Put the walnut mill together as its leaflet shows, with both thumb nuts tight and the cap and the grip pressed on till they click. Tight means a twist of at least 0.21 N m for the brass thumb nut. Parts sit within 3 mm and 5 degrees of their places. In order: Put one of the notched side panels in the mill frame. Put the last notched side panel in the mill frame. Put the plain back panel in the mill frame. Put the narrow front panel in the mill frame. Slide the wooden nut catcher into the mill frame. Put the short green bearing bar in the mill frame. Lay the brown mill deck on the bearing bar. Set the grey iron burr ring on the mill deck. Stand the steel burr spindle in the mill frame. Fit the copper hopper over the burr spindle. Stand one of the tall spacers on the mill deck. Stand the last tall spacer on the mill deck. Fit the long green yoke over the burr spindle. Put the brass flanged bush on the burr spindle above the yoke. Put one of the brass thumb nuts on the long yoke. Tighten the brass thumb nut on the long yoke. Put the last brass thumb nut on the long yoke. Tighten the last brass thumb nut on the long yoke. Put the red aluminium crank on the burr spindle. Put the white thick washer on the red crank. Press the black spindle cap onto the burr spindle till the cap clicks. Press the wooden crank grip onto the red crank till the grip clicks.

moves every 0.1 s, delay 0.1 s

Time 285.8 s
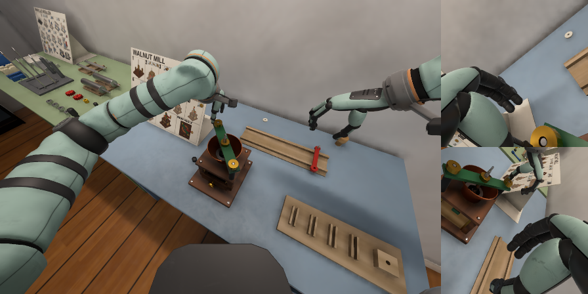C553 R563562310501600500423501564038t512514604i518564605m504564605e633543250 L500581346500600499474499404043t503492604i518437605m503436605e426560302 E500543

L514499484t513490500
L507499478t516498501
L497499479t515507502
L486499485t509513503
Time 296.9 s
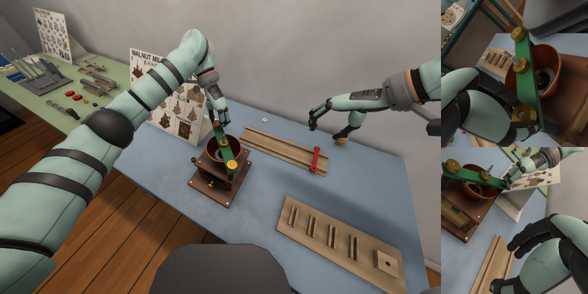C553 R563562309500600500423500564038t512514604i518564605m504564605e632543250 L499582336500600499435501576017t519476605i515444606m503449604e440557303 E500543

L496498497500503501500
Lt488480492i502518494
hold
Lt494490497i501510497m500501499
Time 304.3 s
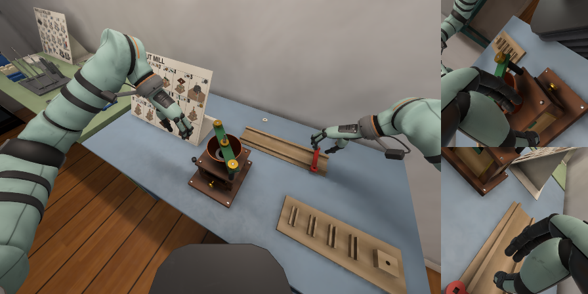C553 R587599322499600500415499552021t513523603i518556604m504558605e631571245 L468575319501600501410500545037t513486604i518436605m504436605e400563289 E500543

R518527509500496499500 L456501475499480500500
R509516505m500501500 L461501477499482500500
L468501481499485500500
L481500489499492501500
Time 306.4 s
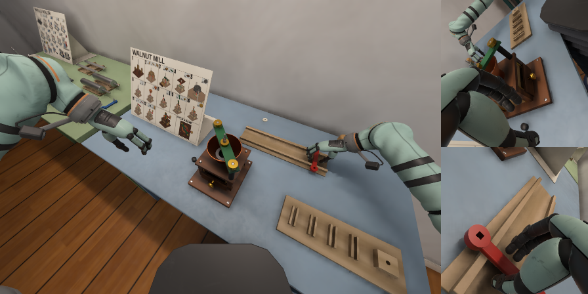C553 R595620326500600500412500548028t513519605i518560605m504560605e626583246 L445577306500600500400500509037t513486604i518436605m504436605e377563263 E500543

hold
Rt500506500i500495500m500496500
hold
Rt500506500m500496500
Rt500505500i500495500m500495500
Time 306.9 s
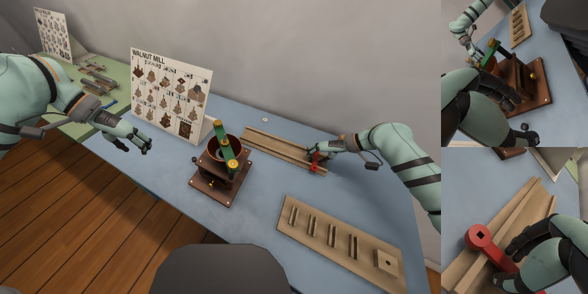C553 R595620326500600500412500548022t513522605i518556605m504557605e626583246 L445577306500600500400500509037t513486604i518436605m504436605e377563263 E500543

Rt500505500i500495500
Rt500505500i500495500m500496500
Rt500501500i500499500m500495500
Rt500503499i500498499m499500500
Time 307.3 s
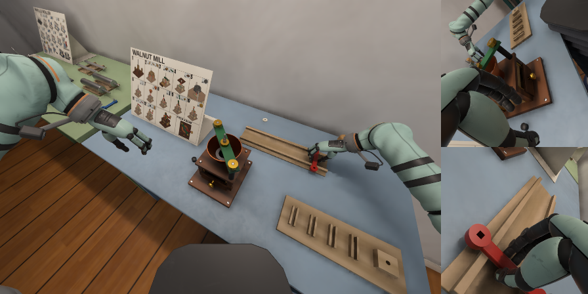C553 R595620326500600500412500548014t513527605i518552606m504553605e626583246 L445577306500600500400500509037t513486604i518436605m504436605e377563263 E500543

Rt501509497i500494498m500499499
Rt501516495i499491497m500497498
Rt502518493i499489496m501495497
Rt501517494m500495498
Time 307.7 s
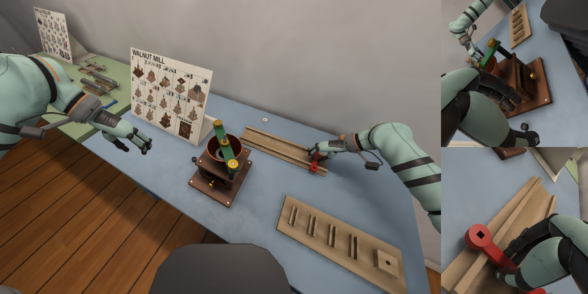C553 R595620326500600500412500548012t513528605i518552605m503553605e626583246 L445577306500600500400500509037t513486604i518436605m504436605e377563263 E500543

R499493499
R499483499500501500500i500488496
R490474497500506500500
R475470494500514500500
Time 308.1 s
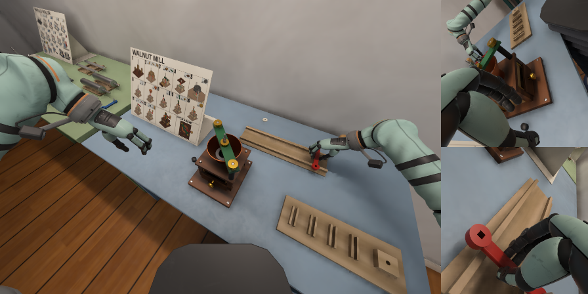C553 R594616326500600500413500549011t512528604i518552605m503553605e627581246 L445577306500600500400500509037t513486604i518436605m504436605e377563263 E500543

R463469492500520500500e506489497
R457470491501524500500e504489502
R455471491501525501500e503486509
R454471491500526501500e500484519
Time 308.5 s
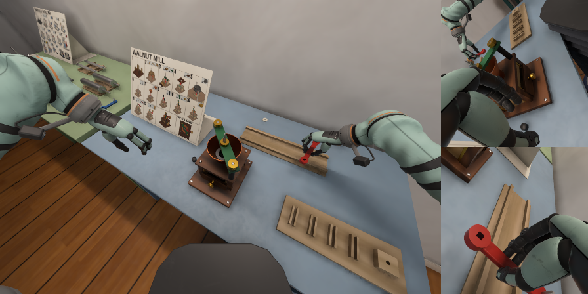C553 R578603323501600500433501574011t512528604i519551605m503553605e630575245 L445576306500600500400500509037t513486604i518436605m504436605e377563263 E500543

R454472491500526501500e495484530
R454472491500525501500e489483541
R455471490500526502500e482482550
R455471491500526502500
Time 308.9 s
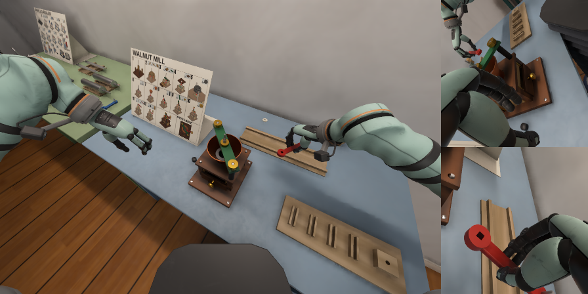C553 R557592320502600500466501594011t512528604i519551605m503553605e627567258 L445577306500600500400500509037t513486604i518436605m504436605e377563263 E500543

R454471491500526502500
R454470491500526501500
R454469491500525501500t503516494m501494497
R454469491500525501500
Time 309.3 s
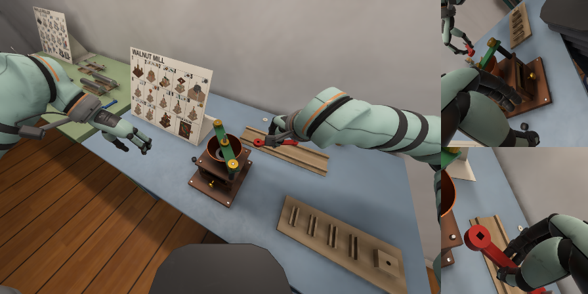C553 R537580316501600499505501600011t512528604i519551605m503553605e612552284 L445576306500600500400500509037t513486604i518436605m504436605e377562263 E500543

R455470491500525501500e437419526
R457470491500525500500e434414509 Le501500501
R466479492500521500500e443432497
R479496494500513501500e464459493
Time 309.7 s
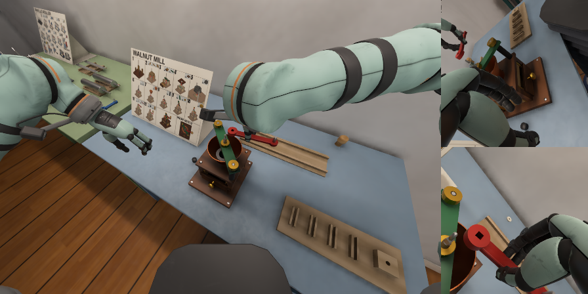C553 R518569312501600499541500591011t513528604i519551605m504552604e585517296 L445577306500600500400500509037t513486604i518436605m504436605e377562263 E500543

R491504498501506501500e480480495
Re493495499
R502500499500500501500
hold
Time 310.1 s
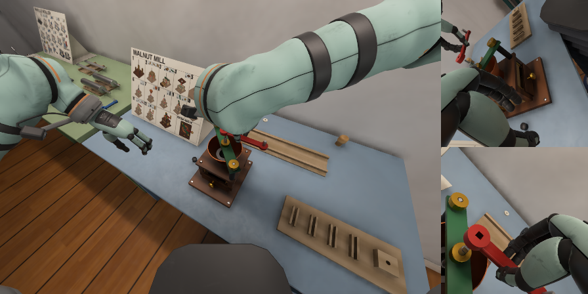C553 R514570312501600499550500587011t513528604i519551605m504552604e574506294 L445577306500600500400500509037t513486604i518436605m504436605e377563263 E500543

hold
hold
hold
R502499499
hold
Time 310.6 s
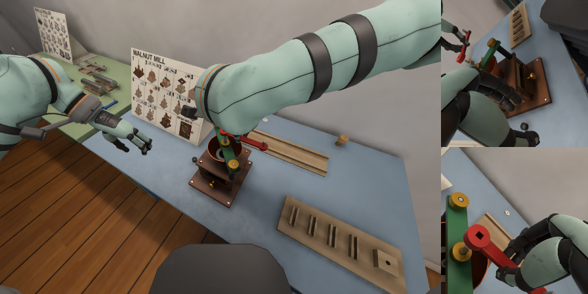C553 R514570312500600499549500587011t513528604i519551605m504552604e574506294 L445577306500600500400500509037t513486604i518436605m504436605e377563263 E500543

hold
hold
R501502498501501500500e494494497
R502506498501503500500e492487494
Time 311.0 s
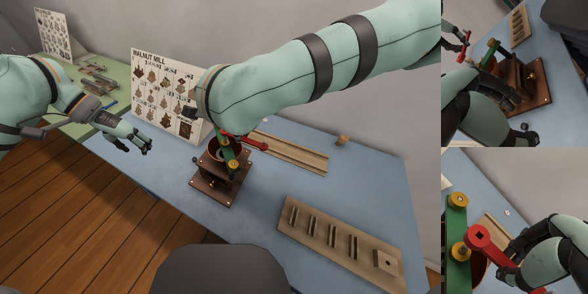C553 R514570312500600499550500587011t513528604i519551605m504552604e574506294 L445577306500600500400500509037t513486604i518436605m504436605e377563263 E500543

R502508498e493491496
R502508498e495499500
R502504499e498501501
hold
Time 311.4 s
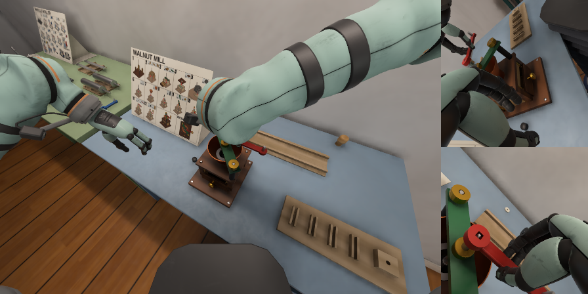C553 R515574311500600500552500586011t513528604i519551605m504552604e572502292 L445577306500600500400500509037t513486604i518436605m504436605e377562263 E500543

hold
hold
R500501499
R500503499501500500500t503516494m500495498
R501503499e498499500
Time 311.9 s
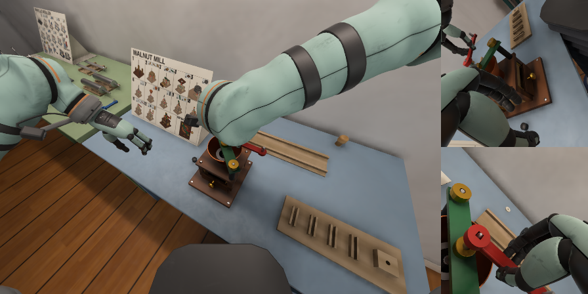C553 R515575312500600500552500586011t513528604i519551605m504552604e571502292 L445577306500600500400500509037t513486604i518436605m504436605e377563263 E500543

R502503499e499499500
Le502504502
R501499499
hold
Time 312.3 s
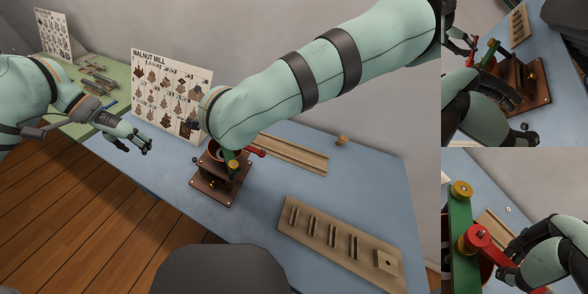C553 R515577312500600501552499586011t513528604i519551605m504552605e570502292 L445577306500600500400500509037t513486604i518436605m504436605e377563263 E500543

hold
R501501499
R501503499499499500500
hold
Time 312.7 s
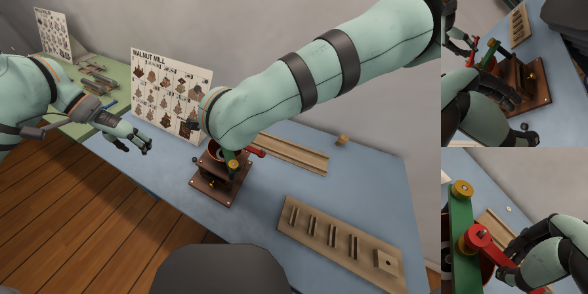C553 R515577312500600501552499586011t513528604i519551605m504552605e570502292 L445577306500600500400500509037t513486604i518436605m504436605e378563263 E500543

hold
hold
Rt501508498i499494498m500497499
Rt501500500i500499500m500499500
Rt500499500i500501500m500501500
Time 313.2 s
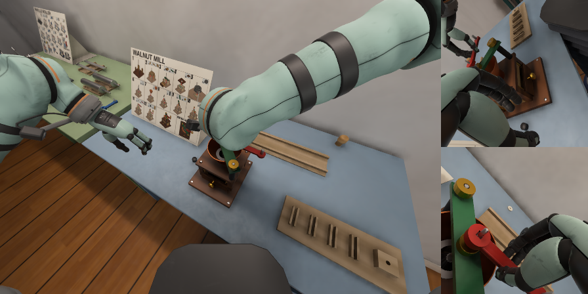C553 R515578312500600500551500586012t513528605i518551605m504552605e570503293 L445577306500600500400500509037t513486604i518436605m504436605e377563263 E500543

Rt500499500i500502500m500502500
Rt500499500i500503500m500503500
Rt500498500i500503500m500503500
Rt500497500i500503500m500503500
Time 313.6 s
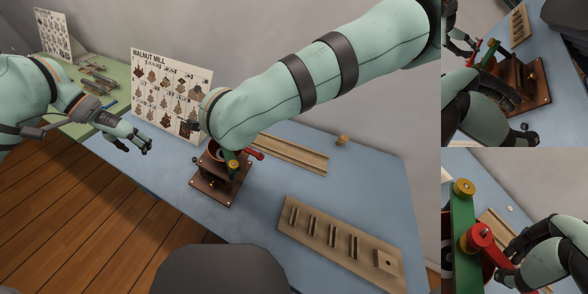C553 R515578312500600500551500586016t513526605i519554605m504555605e570503293 L445577306500600500400500509037t513486604i518436605m504436605e377563263 E500543

Rt500497500m500501500
R501499499t500497500
hold
Ri499501500m499501501
hold
Rt499500500
hold
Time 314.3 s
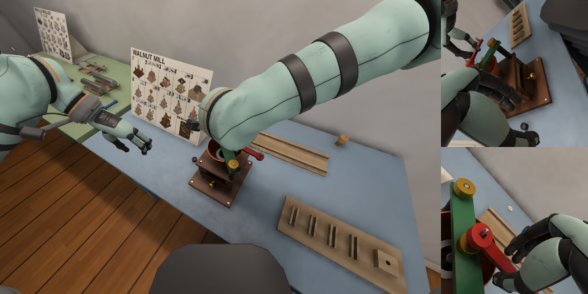C553 R515578312500600500551500586023t513522605i518557605m504557605e570503293 L445577306500600500400500509037t513486604i518436605m504436605e377563263 E500543

hold
R501488499
R501477499
R501474499
R501475498
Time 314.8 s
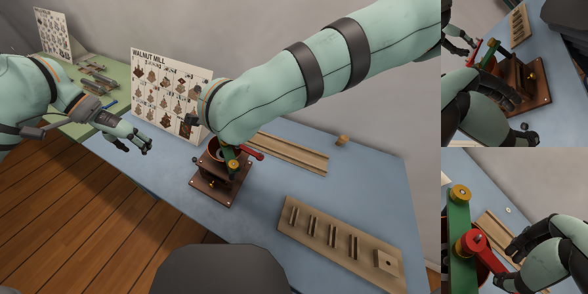C553 R515573312500600500551500586023t512522605i518557605m503557606e571500291 L445577306500600500400500509037t513486604i518436605m504436605e378563263 E500543

R501484499
hold
hold
hold
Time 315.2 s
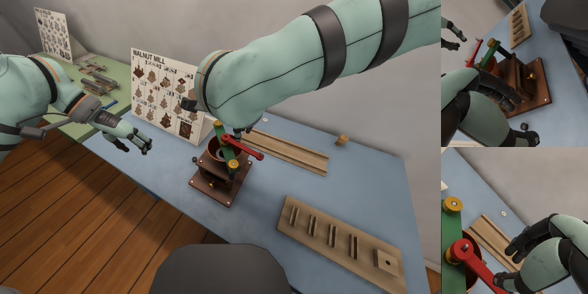C553 R515567312500600500551500586023t512522605i518557605m503557606e573496288 L445577306500600500400500509037t513486604i518436605m504436605e378563264 E500543

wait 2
Rt500499500i500501500m500499499
Rt500492501i499509502m500492494
Rt500481501i498521501m501484481
Rt500473500i496527499m502482469
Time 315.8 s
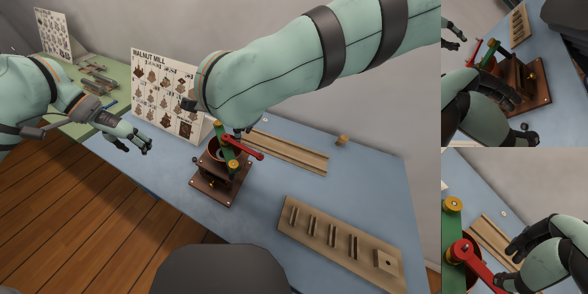C553 R515567312500600500551500586025t512520605i517559606m503555604e572496288 L445577306500600500400500509037t513486604i518436605m504436605e377563263 E500543

Rt500474498i496523497m502489466
Rm501496477
Rm500498490
Rm500499494
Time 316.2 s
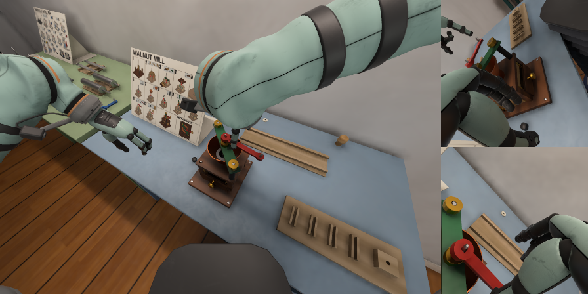C553 R515567312500600500551500586057t512493604i513587605m505538568e572496288 L445577306500600500400500509037t513486604i518436605m504436605e377563263 E500543

hold
hold
hold
R509508513500498500500t501504501i500499500
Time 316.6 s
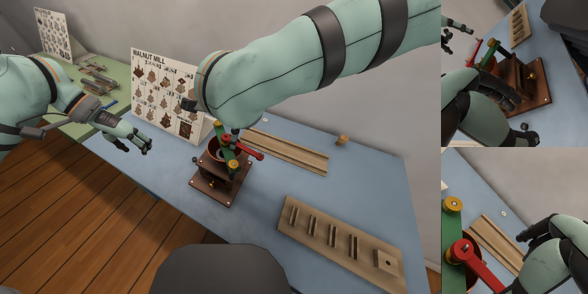C553 R515567312500600500551500586060t512490603i513587604m505537563e572496288 L445577306500600500400500509037t513486604i518436605m504436605e377563263 E500543

R517519527500496500500t501510499i500494500
R522525535500495500500t501514495i500488493e527538516
R524526538501494500500t500516488i500489491
R524527539501494500500t500512488i500489486
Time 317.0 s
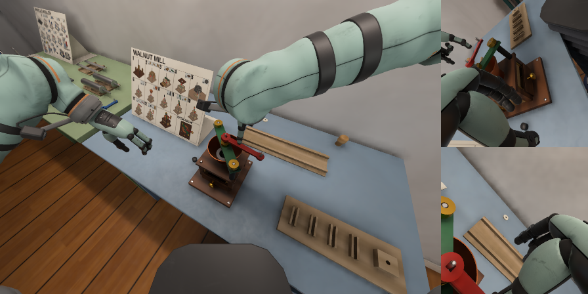C553 R520574322501600499547500589048t513498603i513580605m505537562e580506293 L445577306500600500400500509037t513486604i518436605m504436605e378563264 E500543

R524526538501494500500t500511491i500491491
R524526538501494500500t500506497i500493496
R524527539501493501500t500502499i500500501
R524527539501493501500t500502499i500498499
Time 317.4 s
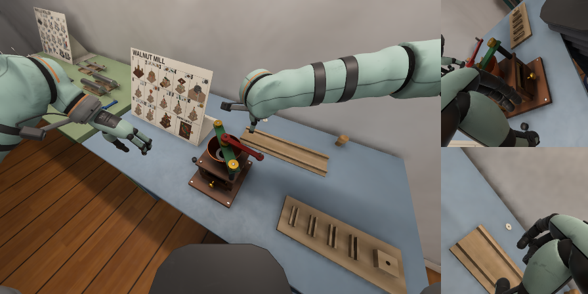C553 R530586339501600499538500592027t513513591i513567592m505537562e590522295 L445577306500600500400500509037t513486604i518436605m504436605e377563263 E500543

R524527539502494500500i500497498
R524527539502494500500t500505499i501494497m500499499
R524527539501494500500t500501500i500498500m500499500
R523527539501494501500i500499500
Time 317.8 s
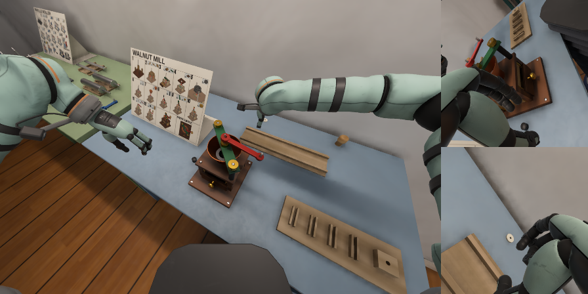C553 R541599357501600499529500596023t513515590i514564591m505537562e595535296 L445577306500600500400500509037t513486604i518436605m504436605e377563263 E500543

R523526539502494501500t500502500i500497500m500500499
R524526539502494500500t500498500i500499500m500500501
R523526539501494500500t500501500i500497500m500501500
R522525536501494500500i499502501m500500501
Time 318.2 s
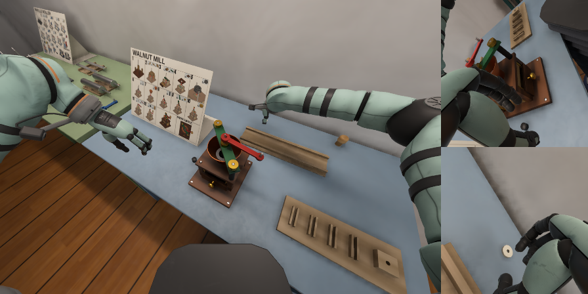C553 R551611375501600499521501598020t513516590i514561591m505536561e593546297 L445577306500600500400500509037t513486604i518436605m504436605e377563263 E500543

R519521531502495500500t500501500i500502500
R512511518502497501500i500502500
hold
hold
